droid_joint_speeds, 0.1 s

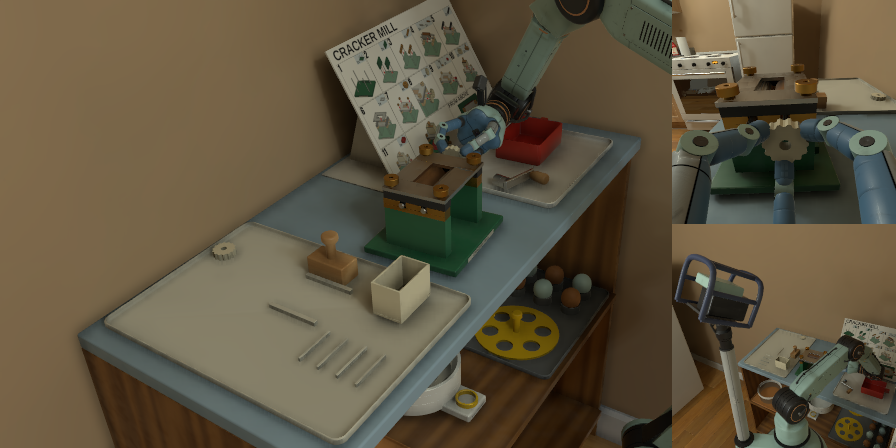R joints 47 62 80 68 107 -29, 446 -192 100, 32 95 -3, 79 -29 -54, 30, tips 0 -22 146, 21 12 146, -20 12 146. Torso joints 279. Base. Camera 303 1030 713, 25 -82 -52, -97 -24 -9

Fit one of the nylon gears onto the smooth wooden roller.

[-0.04, -0.02, 0.03, 0.03, -0.03, 0.00, 0.89, 0.000, 0.000, 0.000, 0.000, 0.000, 0.000, 0.000, 0.000, 0.000, 0.000, 0.000, 0.000, 0.00]
